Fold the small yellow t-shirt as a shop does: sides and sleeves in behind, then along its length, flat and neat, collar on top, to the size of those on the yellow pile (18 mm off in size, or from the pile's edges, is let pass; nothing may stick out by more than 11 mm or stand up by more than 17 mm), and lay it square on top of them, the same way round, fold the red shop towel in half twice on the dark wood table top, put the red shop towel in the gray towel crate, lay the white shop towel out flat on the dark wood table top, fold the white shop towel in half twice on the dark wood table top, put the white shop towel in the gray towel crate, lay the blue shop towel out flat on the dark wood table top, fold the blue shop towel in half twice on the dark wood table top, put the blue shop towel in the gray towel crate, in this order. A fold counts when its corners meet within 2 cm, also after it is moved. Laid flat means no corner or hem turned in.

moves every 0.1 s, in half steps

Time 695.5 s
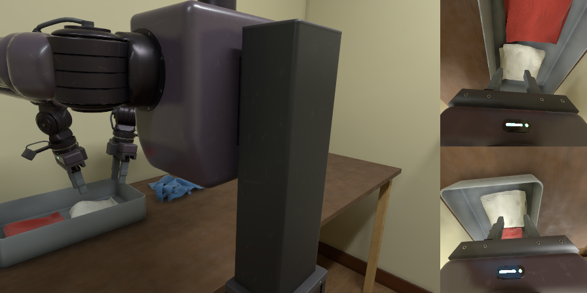C514 R418588467485598485570500429043e497500498 L397587448515598515430500571045e384498366

B502491494
B504480487
B506468479
B508458472
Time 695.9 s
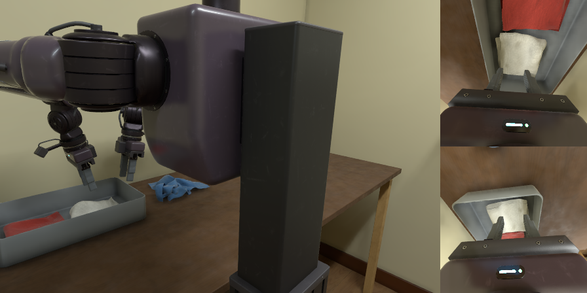C514 R424587476485598486567500426043e506500506 L403587457516598515433500574045e388498378

B509450467
B509444463
B510440460
B510437459
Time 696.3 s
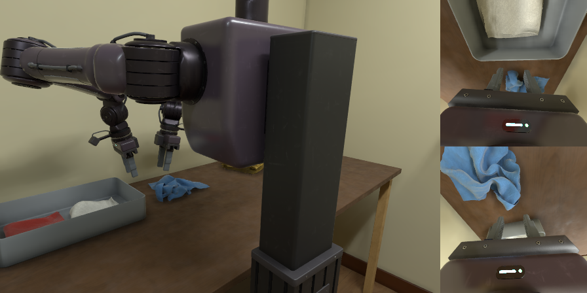C514 R450588506483598488559500419043e533500525 L427587490517598513441500581045e402498411

B510437458
B510438458
B510441460
B509445464
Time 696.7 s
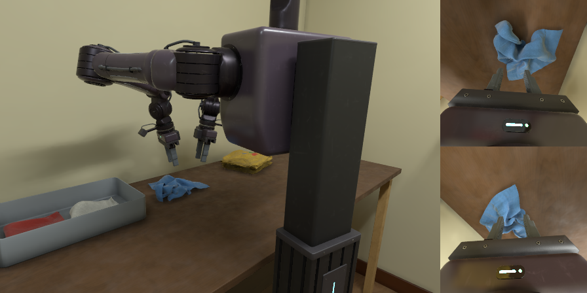C514 R483588535482598490548500412043e567500543 L458587522518598510452500588045e423498446

B508452468
B507460474
L497498493500500500500 B505470480
B503481487
